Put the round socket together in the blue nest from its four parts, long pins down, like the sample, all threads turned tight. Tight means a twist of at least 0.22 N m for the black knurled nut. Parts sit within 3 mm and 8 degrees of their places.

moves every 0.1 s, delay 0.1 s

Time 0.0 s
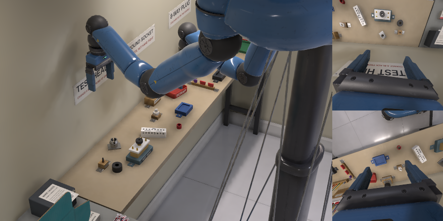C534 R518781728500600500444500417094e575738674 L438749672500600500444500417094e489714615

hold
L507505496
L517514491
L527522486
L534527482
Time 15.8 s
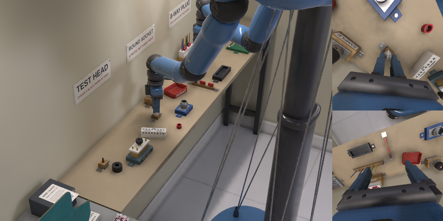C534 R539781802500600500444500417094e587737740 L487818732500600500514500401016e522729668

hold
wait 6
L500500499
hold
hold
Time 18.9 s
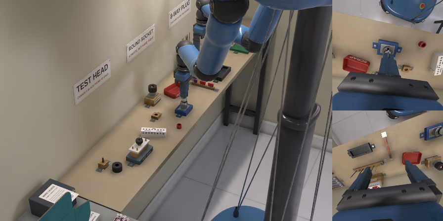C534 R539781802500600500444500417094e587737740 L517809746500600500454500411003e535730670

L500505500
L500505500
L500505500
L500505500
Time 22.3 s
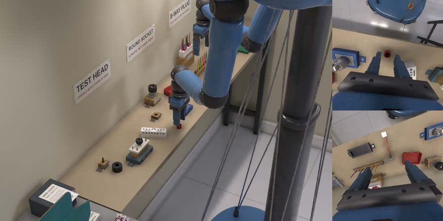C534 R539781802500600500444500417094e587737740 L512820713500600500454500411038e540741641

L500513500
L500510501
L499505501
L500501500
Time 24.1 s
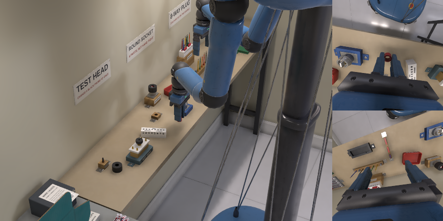C534 R539781802500600500444500417094e587737740 L512813717499600500454500411020e539740644

L508485547
L509495550
L509501547
L507506534501500500500
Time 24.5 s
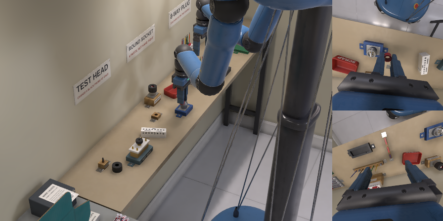C534 R539781802500600500444500417094e587737740 L515807735499600499454499411020e536736659

L504507520
L502505509
hold
hold
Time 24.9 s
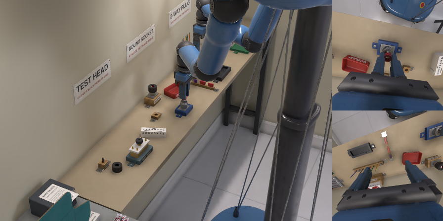C534 R539781802500600500444500417094e587737740 L517809746499600500454500411020e535730670

hold
hold
L500502500
L500504500
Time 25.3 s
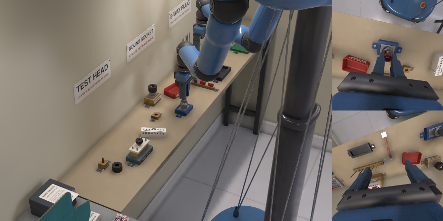C534 R539781802500600500444500417094e587737740 L517809746499600500454500411020e535730670

L500504500
L500505500
L500505499
L500505499
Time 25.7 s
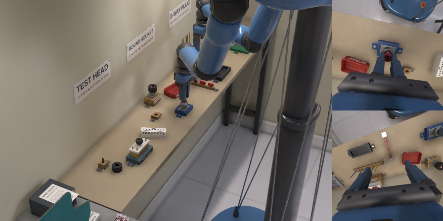C534 R539781802500600500444500417094e587737740 L518812746500600500454500411020e535730671

L500505500
L500505500
L500506500
L500504500
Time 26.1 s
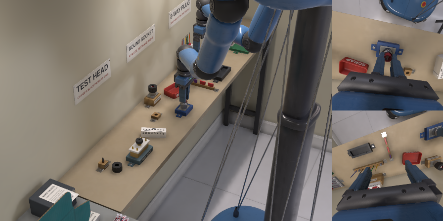C534 R539781802500600500444500417094e587737740 L518814746500600500454500411020e535729672

hold
L500500499
hold
hold
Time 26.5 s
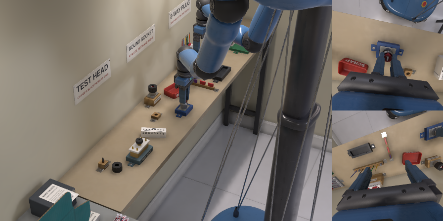C534 R539781802500600500444500417094e587737740 L517815746499600500454500411020e535729672

hold
hold
hold
L500500500500500500516
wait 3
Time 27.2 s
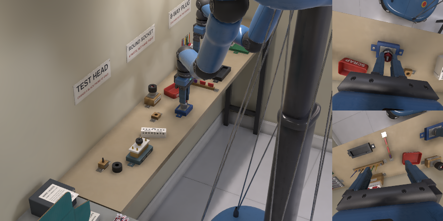C534 R539781802500600500444500417094e587737740 L517815746500600500454500411029e535729672

hold
L500499500
L499494498
L496485495500499500500
L490480485500498500520
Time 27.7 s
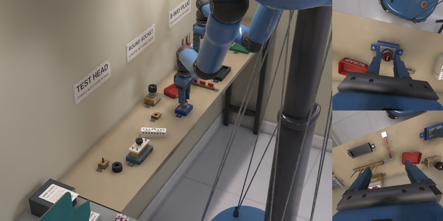C534 R539781802500600500444500417094e587737740 L517814745499600500454500411036e535730671

L482482471500498500500
L475486460500498500500
L472491456499497500500
L471495455499497500500
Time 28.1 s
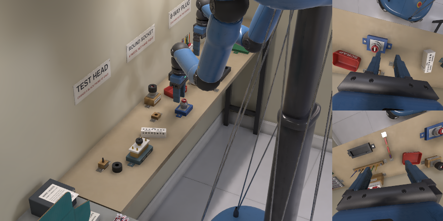C534 R539781802500600500444500417094e587737740 L510806735499600501457500410046e535736659

L471496456500497500500
L472497456500497500500
L472498456499497500500
L472499456499497500500
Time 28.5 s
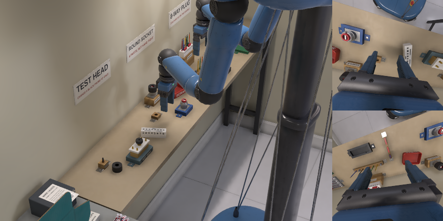C534 R539781802500600500444500417094e587737740 L496804713500600501461501408056e536740642

L472500456499497500500
L471500456500497501500
L471500457500497501500
L472500457499497500500
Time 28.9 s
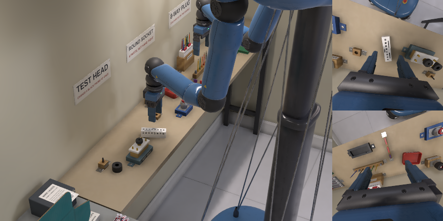C534 R539781802500600500444500417094e587737740 L484803693500600501466501406056e538741634

L472500456499497500500
L471500456499497501500
L471500457499497501500
L471500457500497500500
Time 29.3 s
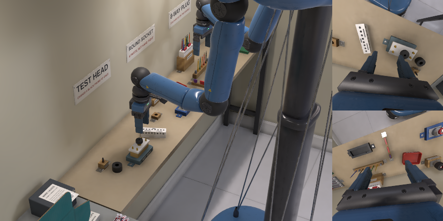C534 R539781802500600500444500417094e587737740 L471803674500600500470500405056e539742631

L471500456500497500500
L471501456499497501500
L471504457499497501500
L474512462499497500500
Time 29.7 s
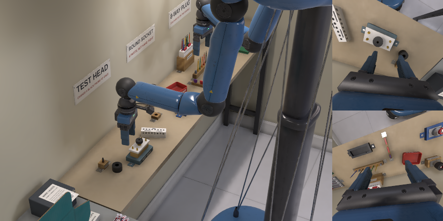C534 R539781802500600500444500417094e587737740 L459804655500600501474500403056e534741630

L480526471499497500500
L487532481
L493528491500499501500
L498518497500499501500
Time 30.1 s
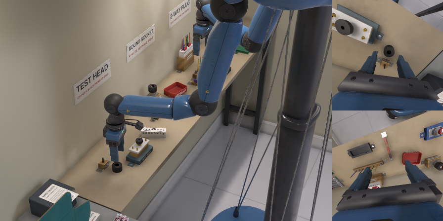C534 R539781802500600500444500417094e587737740 L451815643500600500478500403056e528740630

L500507500
L500501500
hold
hold
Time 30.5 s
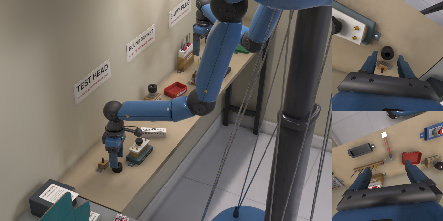C534 R539781802500600500444500417094e587737740 L451818643500600500478500402056e528740630

L500509500
L500517500
L500518500
L500515500
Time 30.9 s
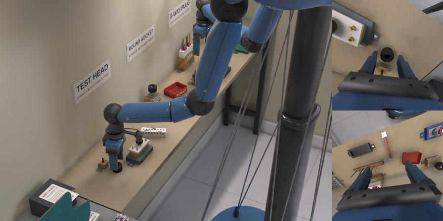C534 R539781802500600500444500417094e587737740 L451823643500600500478500402056e526740630

L501509500
hold
hold
L500499500500500500460
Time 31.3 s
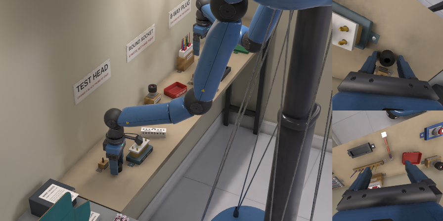C534 R539781802500600500444500417094e587737740 L451826643499600500478500402056e526740630

L500499500500500500460
L500500500500500500460
L500500500
L500500500500500500460
L500499500500500500490
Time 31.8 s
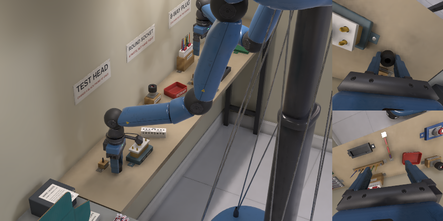C534 R539781802500600500444500417094e587737740 L451826643500600500478500402037e525740630

L500499500500500500490
L500500500500500500490
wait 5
L501484501500495500500
L501467502500490500500
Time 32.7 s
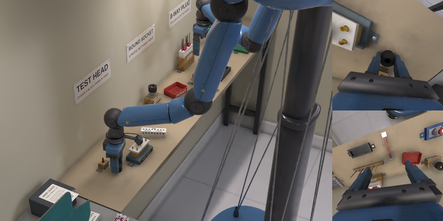C534 R539781802500600500444500417094e587737740 L451826643500600500478500402037e525740630

L504456506500486500500
L509452512500483499500
L516460523500482499500
L523473534500481500500
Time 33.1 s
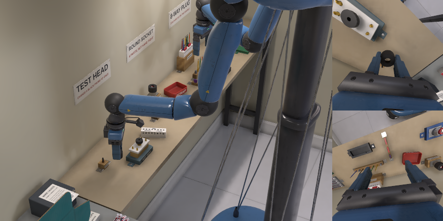C534 R539781802500600500444500417094e587737740 L454806647499600500502500400037e533741630

L527486542500481500500
L530496545500481499500
L531500546501481499500
L530500546501482500500
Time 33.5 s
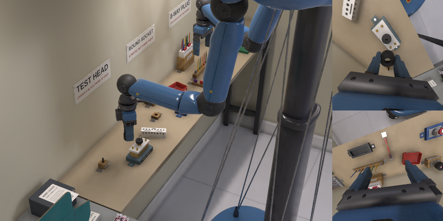C534 R539781802500600500444500417094e587737740 L464801663499600499527499404037e537741631

L530500546501482500500
L531501547501481500500
L531501547500481500500
L530500547500481499500
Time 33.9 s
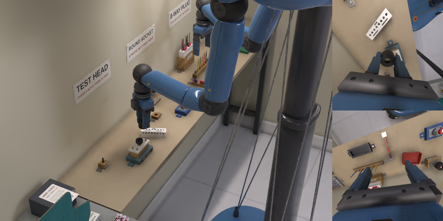C534 R539781802500600500444500417094e587737740 L479801686499600499555500417037e538741633

L530500547501481499500
L530500546501481500500
L531501546501482500500
L531501547501482500500
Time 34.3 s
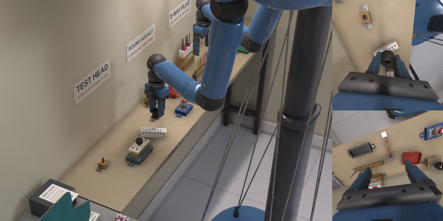C534 R539781802500600500444500417094e587737740 L492801706499600499577500436037e536740641

L531502547500481499500
L530503547500481499500
L530505546501481500500
L530507546501482500500
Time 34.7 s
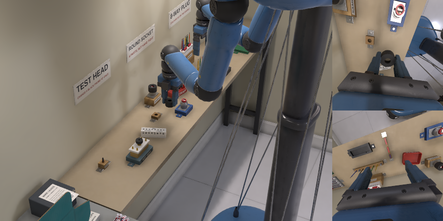C534 R539781802500600500444500417094e587737740 L505803726500600499592500460037e535737655

L528510543501482500500
L525514539501483500500
L517517525501488500500
L508517511500494500500
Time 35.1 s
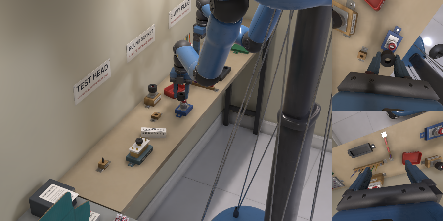C534 R539781802500600500444500417094e587737740 L516808744500600499599500484037e535730670

L502511503
L500503500501499500500
hold
hold
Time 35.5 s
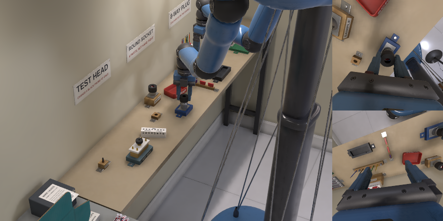C534 R539781802500600500444500417094e587737740 L517812746500600500599500489037e535730671

hold
L500501500
L500502500
L500503500
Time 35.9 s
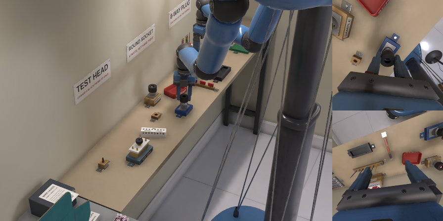C534 R539781802500600500444500417094e587737740 L517812746500600500599500488037e535730672

L500505500
L500505500
L500505500
L500505500
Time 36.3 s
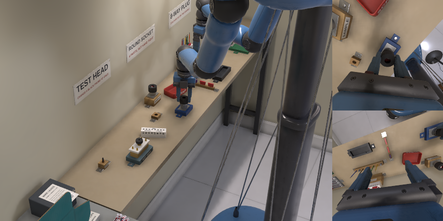C534 R539781802500600500444500417094e587737740 L517815746500600500599500488037e534729673

L500503500
L500500500
L500500499
hold
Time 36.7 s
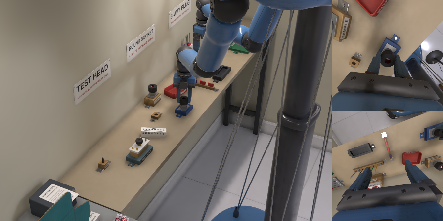C534 R539781802500600500444500417094e587737740 L517815746500600500599500488037e534729673

hold
hold
hold
L500500499500514500500
L500500499500530500500
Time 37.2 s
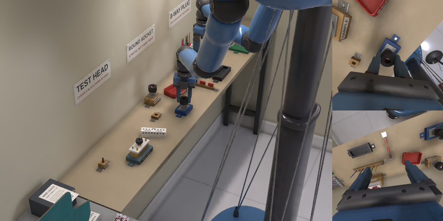C534 R539781802500600500444500417094e587737740 L517815746500600500599500486037e534729673

L500501499500541500500
L500501499500547500500
L500501499500550500500
L500501499500551500500
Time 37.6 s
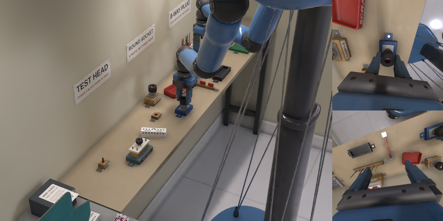C534 R539781802500600500444500417094e587737740 L517815746500600500577500436037e534729673

L500501499499551500500
L500501499499551500500
L500501499500551500500
L500501499500551500500
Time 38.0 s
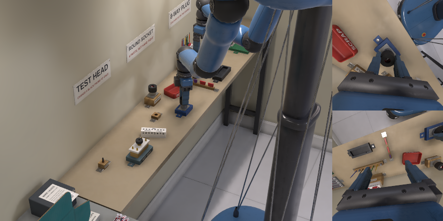C534 R539781802500600500444500417094e587737740 L518815746500600500501500400037e535729672

L500501499499551500500
L500501499499551500500
L500501499500551500500
L500501499500551500500
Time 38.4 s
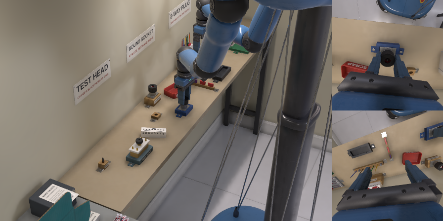C534 R539781802500600500444500417094e587737740 L518815746500600500431500428037e535729672

L500501499499551500500
L500501499499551500500
L500501499500550500500
L500501499500551500500
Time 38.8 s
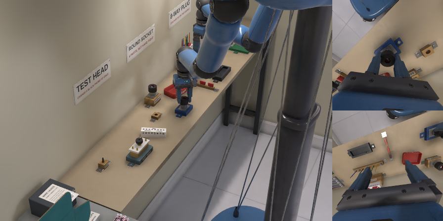C534 R539781802500600500444500417094e587737740 L517815746500600500400500497037e534729672

L500501499500551500500
L500501499500551501500
L500501499500551501500
L500501499500551500500
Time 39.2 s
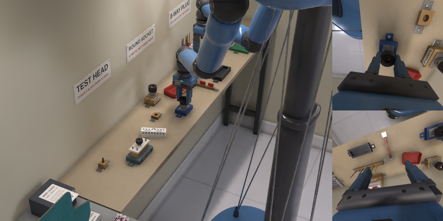C534 R539781802500600500444500417094e587737740 L518815746500600501426500568037e535729672

L500501499500551500500
L500501499500551500500
L500501499500551500500
L500501499500551501500
